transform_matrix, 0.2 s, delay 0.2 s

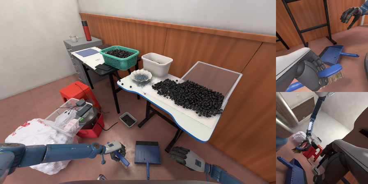R 432 -289 229, 44 62 -65, 17 66 74, 79, tips 21 16 177, 30 117 178, 6 117 178, -18 118 173, -39 121 155. L 480 147 131, -20 -31 -93, -73 68 -7, 30, tips 21 -37 177, 30 -88 178, 6 -88 178, -18 -87 173, -39 -85 155. Head 0 40. Camera 139 -1 1160, 76 0 -65, 0 -100 0
right matrix: -0.881 0.165 0.444 0.432 0.434 0.655 0.618 -0.289 -0.189 0.737 -0.649 0.229; gripper: 0.079; thumb: 0.021 0.016 0.177; index: 0.030 0.117 0.178; middle: 0.006 0.117 0.178; ring: -0.018 0.118 0.173; little: -0.039 0.121 0.155
left matrix: -0.657 -0.728 -0.198 0.480 -0.662 0.682 -0.312 0.147 0.362 -0.074 -0.929 0.131; gripper: 0.030; thumb: 0.021 -0.037 0.177; index: 0.030 -0.088 0.178; middle: 0.006 -0.088 0.178; ring: -0.018 -0.087 0.173; little: -0.039 -0.085 0.155
head: 0.000 0.699

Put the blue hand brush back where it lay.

right matrix: -0.881 0.165 0.443 0.432 0.434 0.655 0.618 -0.289 -0.189 0.737 -0.649 0.229; gripper: 0.080
left matrix: -0.713 -0.663 -0.229 0.457 -0.598 0.745 -0.295 0.194 0.366 -0.073 -0.928 0.086; gripper: 0.015; thumb: 0.020 -0.070 0.166; index: 0.029 -0.069 0.171; middle: 0.006 -0.081 0.176; ring: -0.017 -0.083 0.171; little: -0.039 -0.083 0.155
